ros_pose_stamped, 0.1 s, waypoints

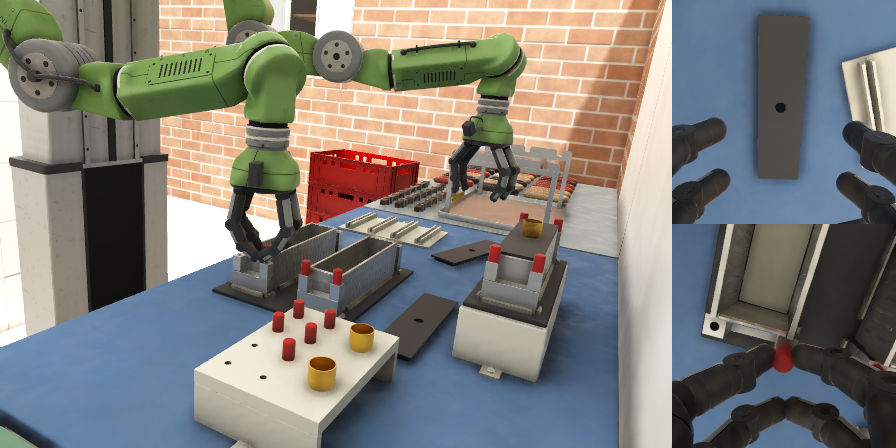R 373 -87 83, 0 0 -100, 95 32 0, 7, tips 18 -11 146, 18 12 146, -18 6 144, -18 -5 144. L 562 376 141, 0 0 -100, -96 28 0, 71, tips 19 44 146, 18 -44 147, -18 -43 147, -18 44 146. Base. Camera 792 -649 325, -46 85 -27, 87 49 8
right_pose: {position: {x: 0.3729, y: -0.0874, z: 0.0831}, orientation: {x: -0.582, y: -0.813, z: -0.001, w: 0.001}}
right_gripper: {position: 0.0070}
right_thumb: {thumb_x: 0.0185, thumb_y: -0.0114, thumb_z: 0.1460}
right_index: {index_x: 0.0184, index_y: 0.0115, index_z: 0.1456}
right_middle: {middle_x: -0.0184, middle_y: 0.0059, middle_z: 0.1436}
right_ring: {ring_x: -0.0184, ring_y: -0.0052, ring_z: 0.1436}
left_pose: {position: {x: 0.5620, y: 0.3762, z: 0.1413}, orientation: {x: 0.598, y: -0.801, z: -0.001, w: 0.000}}
left_gripper: {position: 0.0713}
left_thumb: {thumb_x: 0.0185, thumb_y: 0.0437, thumb_z: 0.1465}
left_index: {index_x: 0.0184, index_y: -0.0436, index_z: 0.1466}
left_middle: {middle_x: -0.0184, middle_y: -0.0435, middle_z: 0.1467}
left_ring: {ring_x: -0.0184, ring_y: 0.0436, ring_z: 0.1464}
base: {forward: 0.0000, left: 0.0000, turn_left: 0.000}

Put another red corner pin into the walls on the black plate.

right_pose: {position: {x: 0.3735, y: -0.0880, z: 0.0747}, orientation: {x: -0.579, y: -0.815, z: -0.001, w: -0.003}}
right_gripper: {position: 0.0006}
right_thumb: {thumb_x: 0.0185, thumb_y: 0.0011, thumb_z: 0.1405}
right_index: {index_x: 0.0184, index_y: -0.0070, index_z: 0.1373}
right_middle: {middle_x: -0.0184, middle_y: -0.0061, middle_z: 0.1378}
right_ring: {ring_x: -0.0184, ring_y: 0.0060, ring_z: 0.1377}
left_pose: {position: {x: 0.5619, y: 0.3765, z: 0.1412}, orientation: {x: 0.592, y: -0.806, z: -0.004, w: 0.002}}
left_gripper: {position: 0.0718}
left_thumb: {thumb_x: 0.0185, thumb_y: 0.0443, thumb_z: 0.1464}
left_ring: {ring_x: -0.0184, ring_y: 0.0437, ring_z: 0.1464}
base: {forward: 0.0005, left: -0.0001, turn_left: 0.000}
